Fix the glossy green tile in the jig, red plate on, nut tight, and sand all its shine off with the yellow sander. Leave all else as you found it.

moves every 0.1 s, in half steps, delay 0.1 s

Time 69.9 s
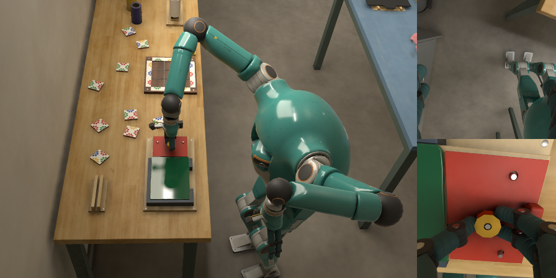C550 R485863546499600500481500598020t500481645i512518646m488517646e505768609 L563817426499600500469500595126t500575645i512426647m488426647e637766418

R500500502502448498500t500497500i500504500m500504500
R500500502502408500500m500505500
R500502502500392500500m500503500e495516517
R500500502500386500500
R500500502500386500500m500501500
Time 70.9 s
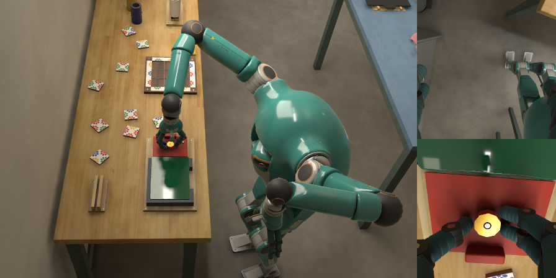C550 R485863547500600500408500462031t500476645i512523646m488523646e503775614 L563817426499600500469500595126t500575645i512426647m488426647e638766418

R498500500500388500500
R498500500502386500500e495514505
R498500500500386500500
R500500498500388500500e496512503
R500502500502388500500
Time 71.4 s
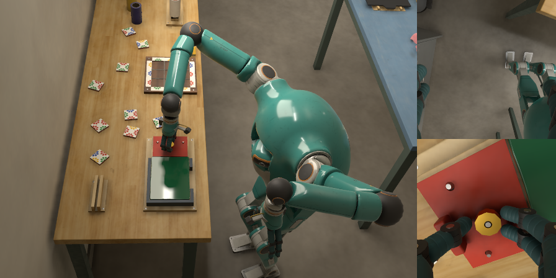C550 R485863547500600500478500402032t500475645i512523646m488524646e502779616 L563817426499600500469500595126t500575645i512426647m488426647e638765418

R500498498500388500500e496508503
R498500498500386500500
R498500500500386500500
R500500500500388500500e496512503
R500500498500388500500
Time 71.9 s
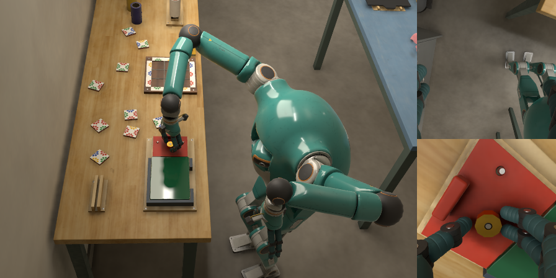C550 R485863547500600500582500442032t500475645i512523646m488524646e501783617 L563817426499600500469500595126t500575645i512426647m488426647e637766418

R502500498500386500500e498506500
R500498500500386500500
R502500498500388500500
R502502500502388500500e496512499
R500500500500386500500
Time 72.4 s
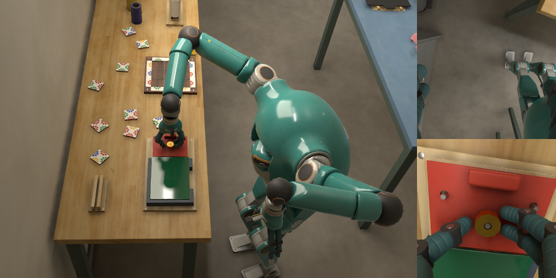C550 R485863547500600500594500534032t500475645i512523646m488524646e500785617 L563817426499600500469500595126t500575645i512426647m488426647e637766418

R500500498500394500500e498506502
R500502500500434500500
hold
Ri500501500
R500502502500500500500i500502501
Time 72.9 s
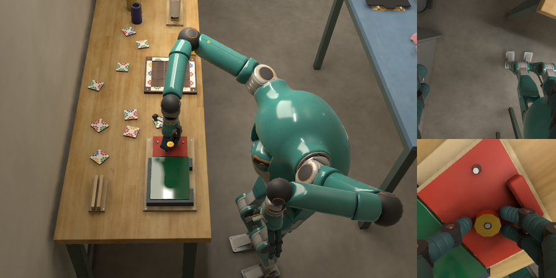C550 R485863546500600500549500587032t500475645i512523646m488524646e500787618 L563817426499600500469499595126t500575645i512426647m488426647e637766419

Rt500504500i500498501m500497500
Rt500505500i500497501m500496500
R500502500500502500500i500496500
Rt500505500i500495500m500496500
R498500500498504500500t500499500i500495500m500496500
R500500500498508500500t500499500i500498500
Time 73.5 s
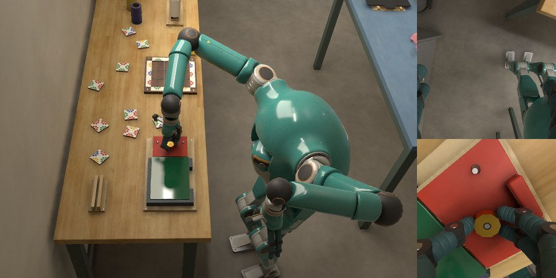C550 R485863546500600500549500587022t500480646i512519647m488519646e500787618 L563817426499600500469500595126t500575645i512426647m488426647e637766419

R500500500500518500500i500501500m500499501
R500500500500554500500t500511496i500493497m500494498
R498500500500592500500t500519493i500487495m500489496e504486499
R498500500500608500500t500522491i500484494m500486494
R498498500500612500500t500521491i500483493m500486494
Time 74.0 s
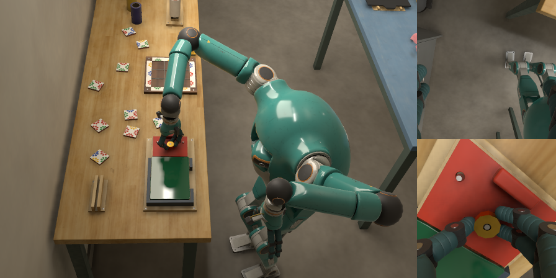C550 R485863547500600500580500560020t500481645i512517646m488517646e500786617 L563817426499600500469500595126t500575645i512426647m488426647e637766418

R500498502500612500500i500482493m500485494e502492498
R500498502500612500500t500520491
R500498502500612500500t500521491i500482493e504488497
R500498502500612502500
R500498500500612502500t500522490i500481493m500484494e503484495
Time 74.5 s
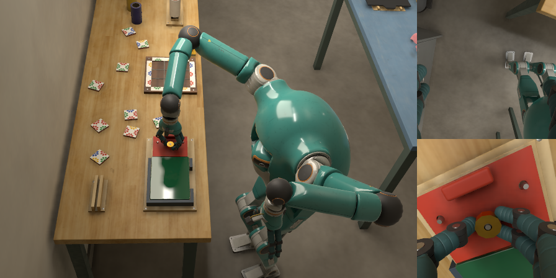C550 R485863547500600500587500451018t500482645i512517646m488517646e501782617 L563817426499600500469500595126t500575645i512426647m488426647e638766418

R500498500500612500500i500480492m500483493
R500498500500612500500t500523489e502488498
R500498502500612500500m500482493
R500498502500612500500t500525488i500478491m500481492e504486497
R498498500500614500500t500525487m500480491
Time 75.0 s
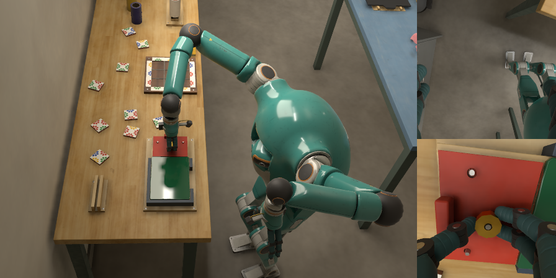C550 R485863547500600500511500401018t500482645i512517646m488517646e501780616 L563817426499600500469500595126t500575645i512426647m488426647e638765418

R498498500500612502500i500477490e505482493 Le500500500
R500498500500612502500
R498498500500612500500e505486493
R498498502500614500500
R498498502500612502500e505486493
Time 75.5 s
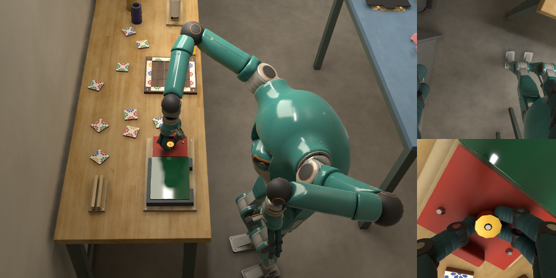C550 R486863547500600500413500451017t500482645i512517646m488516646e502776614 L563817426499600500469500595126t500575645i512426647m488426647e637766419

R498498502500612500500
R498498502500614500500e506480489
R498498502500614500500
R498498502500612500500
R498498502500612500500e508478486
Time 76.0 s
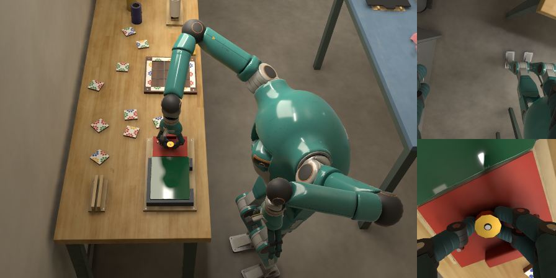C550 R486863546500600500410500543017t500482645i512517646m488516646e504772612 L563817426499600500469500595126t500575645i512426647m488426647e638766418

R498498502502612500500
R500498502502606500500
R500498502500566500500t500526487i500479491m500482492
R500498502500524500500
hold
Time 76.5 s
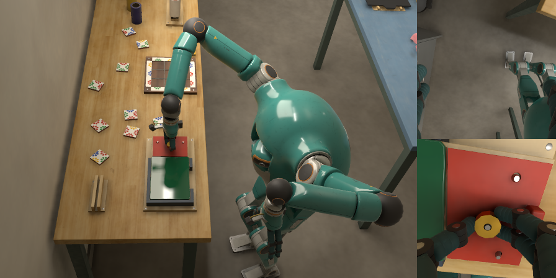C550 R485863546500600500479500598017t500482645i512516646m488516646e505768609 L563817426499600500469500595126t500575645i512426647m488426647e637766418

hold
Rt500520491i500484494m500486495
R500498502500496500500t500507497i500494498m500495498
R500498502500494500500t500499500i500501500m500501500
R500498502500486500500t500498500i500502500m500502500
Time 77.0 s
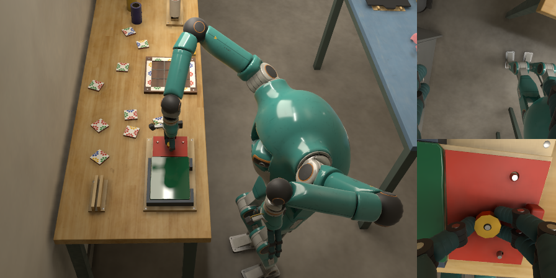C550 R485863546500600500479500598019t500481645i512517646m488516646e505768609 L563817426499600500469500595126t500575645i512426647m488426647e637766418

R500500502500448500500t500498500i500503500m500504500
R500500502500408500500t500497500i500503500m500505500e495514507
R500500502500392500500i500503500
R500502502500388500500m500505501
R500502502500386500500i500502500m500503500e495514509
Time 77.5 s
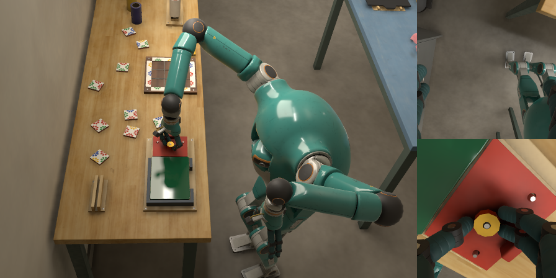C550 R485863547500600500422500563028t500476645i512521646m488521646e504771611 L563817426499600500469500595126t500575645i512426647m488426647e637766418

R500500500500386500500i500502500m500502500
R500500500500388500500t500499500m500501500
R500502502502388500500
R498500502500386500500i500501500e497512507
R498500500500386500500m500501500
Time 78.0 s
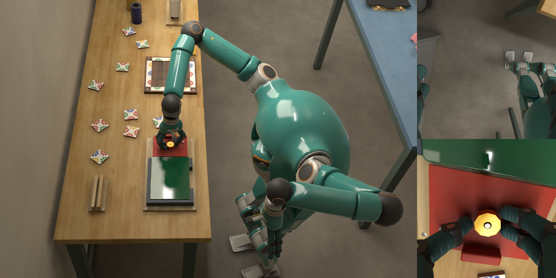C550 R485863547500600500408500462031t500476645i512523646m488523646e502776614 L563817426499600500469500595126t500575645i512426647m488426647e637766418

R500500500500388500500
R500500500500388500500e497512505
R498500500500386500500
R498500498502388500500
R498500500502388500500e496510501
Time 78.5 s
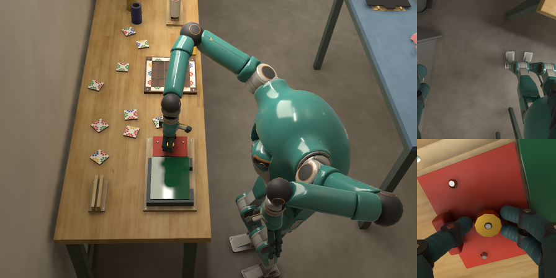C550 R485863547500600500489500401031t500475645i512524646m488524646e502779616 L563817426499600500469500595126t500575645i512426647m488426647e637766418

R500500500500388500500
R500500500500388500500
R500502500500388500500e496512501
R498500498500388500500
R500500498500388500500e498506500
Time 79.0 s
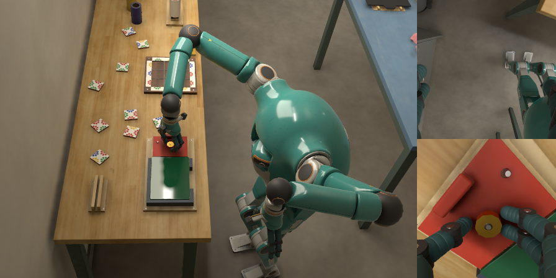C550 R485863547500600500581500442031t500475645i512524646m488524646e501782617 L563817426499600500469500595126t500575645i512426647m488426647e637766418

R500500498500386500500
R502500498500386500500
R502500500500386500500e498508500
R500500500500388500500
R500500498500388500500
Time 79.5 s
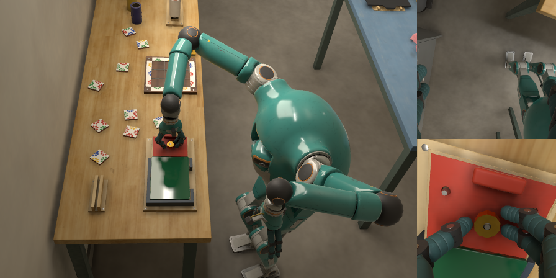C550 R485863547500600500590500544031t500475645i512524646m488524646e500785617 L563817426499600500469500595126t500575645i512426647m488426647e637766418

R502502500500396500500e498506498
R500500500500436500500
R500502502500476500500
hold
hold
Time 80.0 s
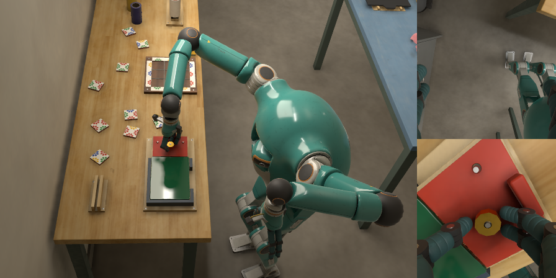C550 R485863546500600500548500588031t500475645i512523646m488524646e500786617 L563817426499600500469499595126t500575645i512426647m488426647e637766418

R498502502500502500500t500504500i500497500m500497500
R498502502500504500500i500496500m500496500
Rt500504500
R498502500498504500500t500504500i500496500m500496500
R500502500500508500500t500499500i500496500m500496500
R500502500500518500500t500499500i500501500
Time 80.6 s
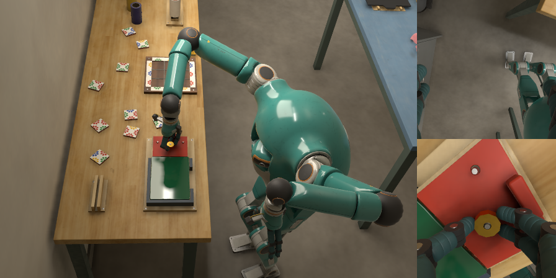C550 R485863546500600500550500587023t500479645i512519646m488520646e500786617 L563817426499600500469500595126t500575645i512426647m488426647e637766418

R500502500500554502500m500496500
R498500500500592502500i500501500m500501500
R498500500500610500500t500511497i500491498m500493498e502492500
R498500500498612500500t500521492i500484495m500485495
R498500502500612500500t500526488i500479492m500479492e504486497
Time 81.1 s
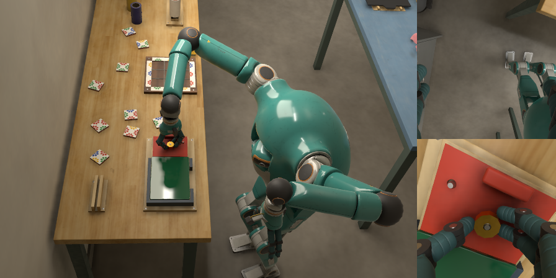C550 R485863547500600500591500542022t500479645i512518646m488519646e500785617 L563817426499600500469500595126t500575645i512426647m488426647e637766418

R498500502500612500500t500525487i500480491m500479491
R500500502500614500500t500526487i500479491m500479491
R500500502500612500500e504486497
R500500502500612500500
R500500502500612502500
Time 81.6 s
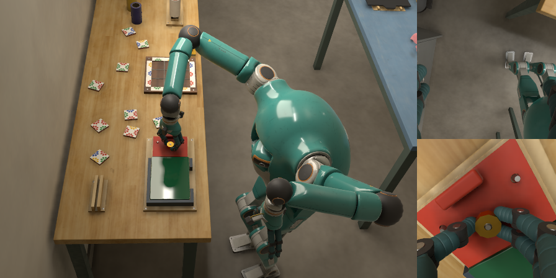C550 R485863547500600500581500441017t500483644i512516646m488517646e501782617 L563817426499600500469500595126t500575645i512426647m488426647e638766418

R500500502500612502500e501490496
R500500502500612500500
R500500500500612500500e501486494
R500500500500612500500
R500500500500614500500e505484493 Le500500502
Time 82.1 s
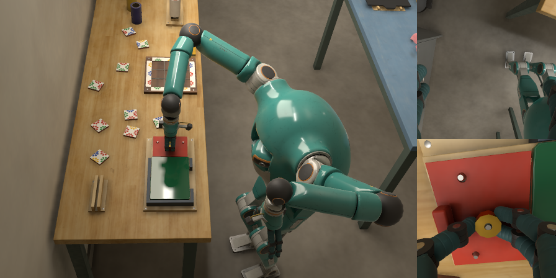C550 R485863547500600500478500402017t500483644i512516646m488517646e502779615 L563817426499600500469500595126t500575645i512426647m488426647e638765418

R500500500500614500500
R498500500500612500500e505484491
R498500502500612500500
R498500500500614500500
R498500500500614500500e504484489
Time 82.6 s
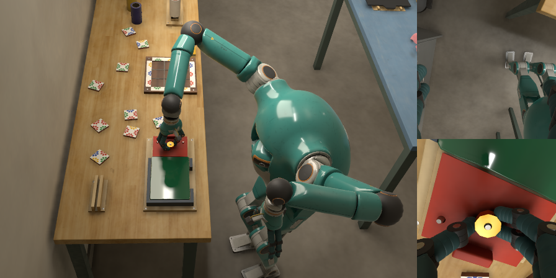C550 R486863547500600500408500461017t500483644i512516646m488516646e502776614 L563817426499600500469500595126t500575645i512426647m488426647e637766419

R498500502500612500500
R498500502500612500500e506482487
R498500502500612500500
R498500502500614500500
R498500502500614500500e506482487
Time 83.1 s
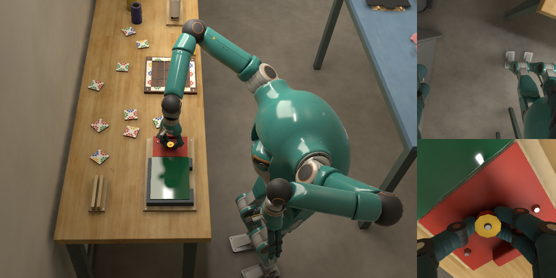C550 R486863546500600500421500562017t500482644i512516646m488516646e504771611 L563817426499600500469499595126t500575645i512426647m488426647e637766419

R498500502500604500500
R498500502500566500500
R500500502500524500500
hold
hold
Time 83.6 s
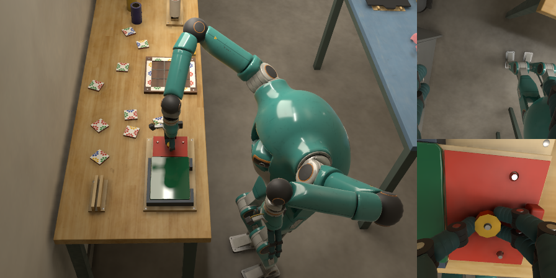C550 R485863546500600500482500598017t500482645i512516646m488516646e505768609 L563817426499600500469499595126t500575645i512426647m488426647e637765418

Rt500520491i500484494m500484494
R500500502500498500500t500507497i500494498m500495498
R500500502500494500500t500499500i500501500m500501500
R500500502500486500500t500498500i500502500m500502500
R500500502500450500500t500498500i500503500m500504500e499504506
R500502502500410500500t500497500i500504500m500505500
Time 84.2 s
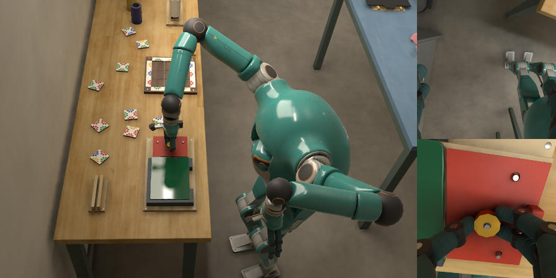C550 R486863546500600500465500594022t500479645i512519646m488516646e505769609 L563817426499600500469499595126t500575645i512426647m488426647e638765418

R498502502500392500500
R498502502500388500500m500506501e494518513
R498502502500388500500
R500502500500390500500m500502500
R502502500500388498500e495516507
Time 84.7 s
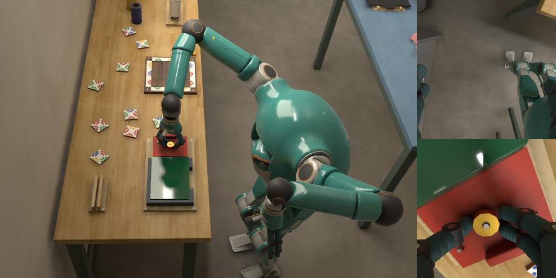C550 R485863547500600500402500519028t500477645i512521646m488522646e503774613 L563817426499600500469500595126t500575645i512426647m488426647e637765418

R500502502500388500500
R498502502500390500500
R498502502502392500500m500499500e495514505
R500502500502390500500m500499500
R500502500500390500500e496510503
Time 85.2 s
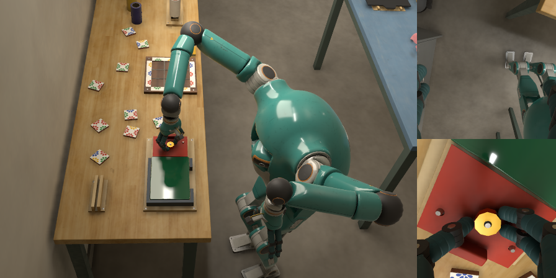C550 R485863547500600500427500432028t500477645i512521646m488522646e502777615 L563817426499600500469500595126t500575645i512426647m488426647e638766419

R498502500500390500500
R498502500500390500500
R500502500500390500500i500501500m500501500e494512503
R498502500500390500500
R498502498502390500500e496508501
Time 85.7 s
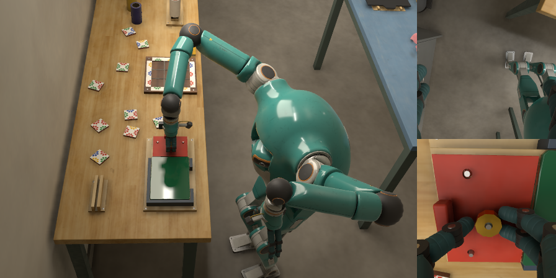C550 R485863547500600500522500403028t500477645i512522646m488522646e501780616 L563817426499600500469500595126t500575645i512426647m488426647e637765418

R498502500502390500500i500501500
R500502500500390500500
R500502500500390500500e498506502
R500502498500390500500
R500502498500390500500
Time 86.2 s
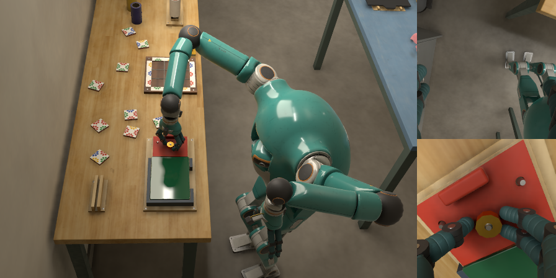C550 R485863547500600500595500470028t500477645i512523646m488522646e500783617 L563817426499600500469500595126t500575645i512426647m488426647e638765419

R502502500500390500500e498508502
R502502500500390500500
R502502498500390500500
R500502500500398500500
R500502500500436500500e500500502
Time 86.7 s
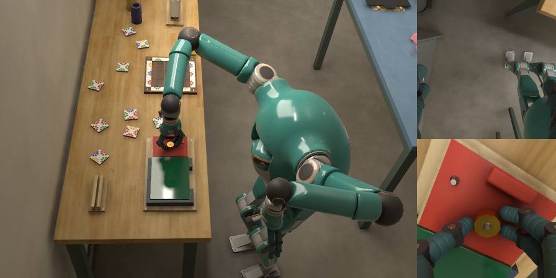C550 R485863546500600500569500572028t500477645i512522646m488522646e500787618 L563817426499600500469500595126t500575645i512426647m488426647e637765418

R500502500500478500500
hold
R498502502500500500500i500502501
Rt500502501i500499502m500498501
Rt500503501i500497501m500497501
R500502502500502500500t500504501i500496501
R500502502500504500500t500505500i500495500m500495500
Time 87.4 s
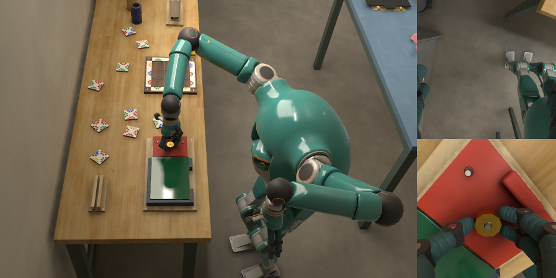C550 R485863546500600500561500579026t500478645i512521647m488521646e500786617 L563817426499600500469499595126t500575645i512426647m488426647e638765418

R500504502500504500500t500501500i500499500m500495500
R500504502500508500500m500495500
R500504502500520500500t500507498i500495499m500496499
R498504500500560500500t500518493i500487496m500489496
R498504500500598500500t500528487i500479492m500482492
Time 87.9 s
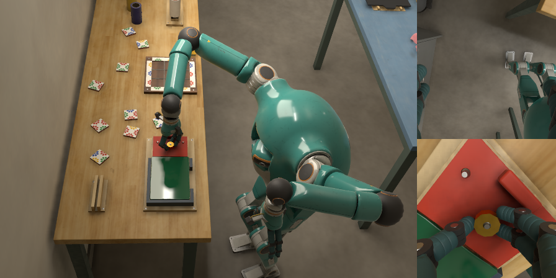C550 R485863546499600500571500570021t500480646i512518647m488517647e500786617 L563817426499600500469500595126t500575645i512426647m488426647e637765418

R498504502500616500500t500529485i500478490m500479490e502490498
R498502502500620500500i500477491
R499502504500622500500e504486497
R499502504500622500500i500478491
R500502502500622500500m500480491
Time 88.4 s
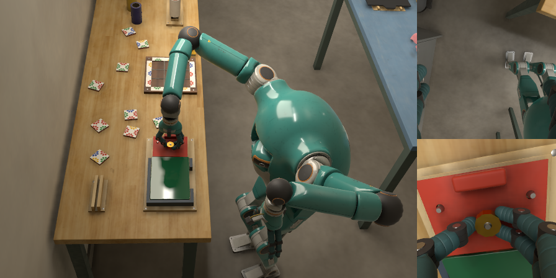C550 R485863547500600500598500483018t500482645i512517646m488516646e500784617 L563817426499600500469500595126t500575645i512426647m488426647e638766419

R500502502500620500500e504486497
R500502502500618500500
R500502502500620502500
R500502502500620502500e502488498
R500502502500620500500
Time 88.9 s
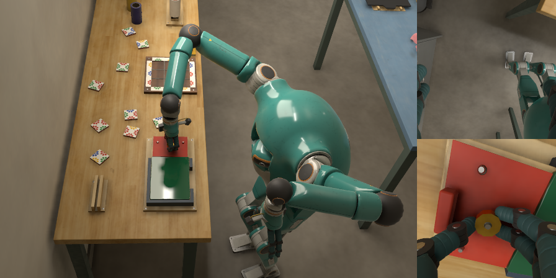C550 R485863547500600500527500404018t500482645i512517646m488516646e501781616 L563817426499600500469500595126t500575645i512426647m488426647e637765418

R500502502500620500500e503486495
R500502502500620502500 Le499506496
R500502500500618502500e505484491
R500502500500618500500
R500502500500618500500e505484491
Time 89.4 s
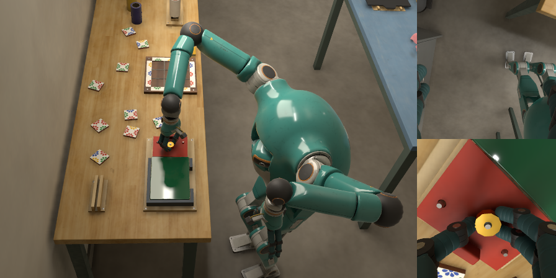C550 R485863547500600500418500442018t500482645i512517646m488516646e502777614 L563817426499600500469499595126t500575645i512426647m488426647e637766418

R500502500500618500500
R500502500500610500500e504484489
R498502500500598500500
R498502500500586500500
R498502500502576500500e504484487
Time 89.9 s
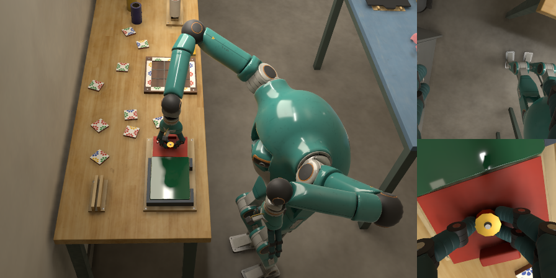C550 R486863547500600499407500538018t500482645i512517646m488516646e503773612 L563817426499600500469499595126t500575645i512426647m488426647e637766418

R498502500502570500500
R498502500500562500500
R498502502500538500500
hold
R501502504m500477490
